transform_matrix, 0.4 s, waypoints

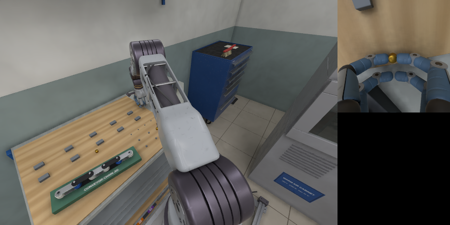R 911 -328 7, 1 -1 -100, 98 -19 1, 11, tips 18 -15 130, 18 12 130, -18 9 128, -18 -9 128. Base. Camera 242 127 604, 51 -57 -65, -74 -67 0
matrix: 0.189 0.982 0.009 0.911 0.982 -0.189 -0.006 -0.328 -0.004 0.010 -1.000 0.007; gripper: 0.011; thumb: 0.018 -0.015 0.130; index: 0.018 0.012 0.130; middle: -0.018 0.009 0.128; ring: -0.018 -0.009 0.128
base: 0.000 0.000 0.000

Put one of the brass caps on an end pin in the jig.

matrix: 0.189 0.982 0.009 0.906 0.982 -0.189 -0.006 -0.318 -0.005 0.010 -1.000 0.048; gripper: 0.000; thumb: 0.018 -0.008 0.127; index: 0.018 0.002 0.125; middle: -0.018 0.001 0.125; ring: -0.018 -0.002 0.125
